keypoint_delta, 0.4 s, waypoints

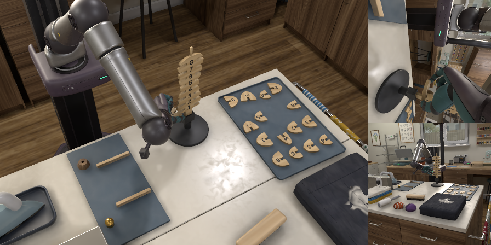R -17 939 863, 61 58 54, -66 0 75, 34, tips 14 14 124, 15 81 126, 6 45 63, -10 43 56, -22 42 51. Base. Camera 1950, 1 75 66, 100 -1 0

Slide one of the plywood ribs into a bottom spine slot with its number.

R502500502490499510510499488t500512498i501488499m500500501r500500500l500500500 B500500500
